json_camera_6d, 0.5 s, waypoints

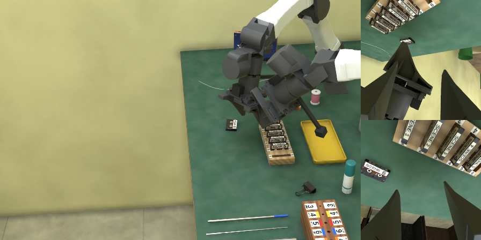R 207 -10 1713, -11 90 42, 66 38 -65, 68. L 244 -2 1584, -41 30 86, -74 44 -51, 68. Camera 1079, -4 -81 -58
{"right": {"position": [0.207, -0.010, 1.713], "rotation": [0.746, -0.208, 0.633, 0.658, 0.382, -0.649], "gripper": 0.068}, "left": {"position": [0.244, -0.002, 1.584], "rotation": [0.532, 0.846, -0.038, -0.740, 0.442, -0.507], "gripper": 0.068}}

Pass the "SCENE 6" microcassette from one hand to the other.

{"right": {"position": [0.184, -0.015, 1.742], "rotation": [0.921, -0.090, 0.379, 0.371, 0.502, -0.781], "gripper": 0.068}, "left": {"position": [0.244, -0.018, 1.607], "rotation": [0.376, 0.925, -0.053, -0.790, 0.289, -0.541], "gripper": 0.068}}
